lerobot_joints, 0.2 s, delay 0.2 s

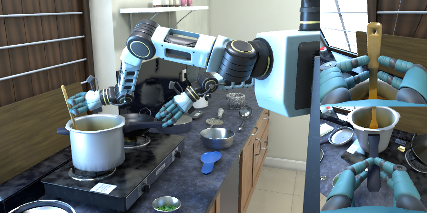R joints 66 -15 -87 66 -127 38 -75, 434 327 1098, 25 75 -61, 95 -31 0, 0, tips 19 -5 130, 19 8 131, -19 22 131, -19 -21 131. L joints -61 129 13 82 -150 69 45, 548 658 1167, 37 91 -19, 93 -37 0, 14, tips 19 16 108, 19 -15 108, -19 -16 108, -19 16 108. Torso joints 868. Camera -782 806 1505, 90 -35 -26, -37 -93 -3
{"right_j1.pos": 65.7, "right_j2.pos": -15.3, "right_j3.pos": -86.9, "right_j4.pos": 66.4, "right_j5.pos": -127.4, "right_j6.pos": 37.9, "right_j7.pos": -74.9, "right_grip.pos": 0, "right_thumb_x.pos": 18.6, "right_thumb_y.pos": -5.1, "right_thumb_z.pos": 130.4, "right_index_x.pos": 18.6, "right_index_y.pos": 7.9, "right_index_z.pos": 130.7, "right_middle_x.pos": -18.6, "right_middle_y.pos": 22.1, "right_middle_z.pos": 131.0, "right_ring_x.pos": -18.6, "right_ring_y.pos": -21.5, "right_ring_z.pos": 131.0, "left_j1.pos": -61.1, "left_j2.pos": 129.4, "left_j3.pos": 13.1, "left_j4.pos": 82.1, "left_j5.pos": -149.8, "left_j6.pos": 68.9, "left_j7.pos": 45.3, "left_grip.pos": 13, "left_thumb_x.pos": 18.6, "left_thumb_y.pos": 15.6, "left_thumb_z.pos": 108.4, "left_index_x.pos": 18.6, "left_index_y.pos": -15.1, "left_index_z.pos": 108.1, "left_middle_x.pos": -18.6, "left_middle_y.pos": -15.5, "left_middle_z.pos": 108.1, "left_ring_x.pos": -18.6, "left_ring_y.pos": 15.6, "left_ring_z.pos": 108.0, "t1.pos": 867.7}

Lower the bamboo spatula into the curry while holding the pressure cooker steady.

{"right_j1.pos": 65.7, "right_j2.pos": -15.3, "right_j3.pos": -86.9, "right_j4.pos": 66.3, "right_j5.pos": -127.4, "right_j6.pos": 38.0, "right_j7.pos": -74.9, "right_grip.pos": 0, "right_thumb_x.pos": 18.6, "right_thumb_y.pos": -2.3, "right_thumb_z.pos": 129.4, "right_index_x.pos": 18.6, "right_index_y.pos": 4.0, "right_index_z.pos": 129.2, "right_middle_x.pos": -18.6, "right_middle_y.pos": 16.4, "right_middle_z.pos": 129.4, "right_ring_x.pos": -18.6, "right_ring_y.pos": -15.8, "right_ring_z.pos": 129.4, "left_j1.pos": -61.2, "left_j2.pos": 129.4, "left_j3.pos": 13.2, "left_j4.pos": 82.0, "left_j5.pos": -149.9, "left_j6.pos": 69.0, "left_j7.pos": 45.4, "left_grip.pos": 10, "left_thumb_x.pos": 18.6, "left_thumb_y.pos": 13.6, "left_thumb_z.pos": 107.4, "left_index_x.pos": 18.6, "left_index_y.pos": -13.5, "left_index_z.pos": 106.9, "left_middle_x.pos": -18.6, "left_middle_y.pos": -13.2, "left_middle_z.pos": 106.8, "left_ring_x.pos": -18.6, "left_ring_y.pos": 12.8, "left_ring_z.pos": 106.5, "t1.pos": 867.6}
